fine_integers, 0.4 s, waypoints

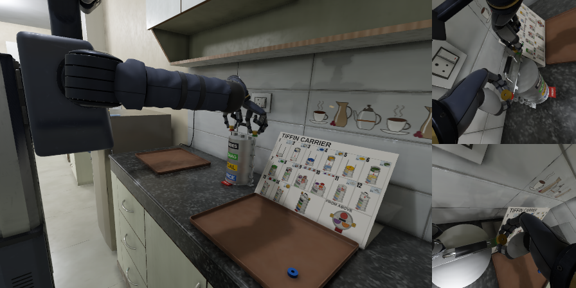R 703 -108 266, 0 0 -100, 73 -68 0, 20, tips 14 29 124, 23 64 125, 6 63 125, -10 43 56, -22 42 51. L 707 49 266, 0 0 -100, -58 81 0, 19, tips 16 -30 124, 24 -64 125, 6 -64 124, -10 -43 56, -22 -42 51. Base. Camera -25 -743 426, 61 76 -23, 78 -62 4
70281,-10786,26644,-28791,-12549,13,1988,1392,2885,12426,2341,6398,12521,599,6348,12540,-1014,4275,5572,-2210,4218,5086,70697,4885,26568,-9607,29888,-55,1920,1614,-2969,12360,2424,-6387,12475,649,-6390,12446,-1003,-4302,5583,-2192,-4193,5057,0,0,0

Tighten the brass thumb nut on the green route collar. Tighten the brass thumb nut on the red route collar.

70101,-10660,26741,-26975,-16116,19,2362,1409,2612,12437,2323,6612,12533,597,6593,12561,-1012,4247,5589,-2152,4178,5091,70662,4958,26557,-9803,29825,-61,2214,1621,-2772,12376,2424,-6600,12478,651,-6581,12474,-1015,-4326,5574,-2155,-4194,5047,3,0,-3
